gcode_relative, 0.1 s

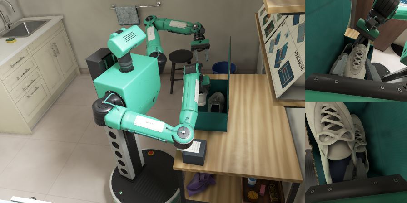R 392 246 210, 18 39 -90, 91 28 30, 8. L 309 391 333, 42 -70 -57, -86 -51 0, 48. Base. Camera 877 -881 1116, -49 63 -61, 84 53 -13

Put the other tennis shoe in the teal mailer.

T1 G91 G1 X-1.0 Y-1.3 Z-18.3 A0.0 B0.0 C0.0 S0.0
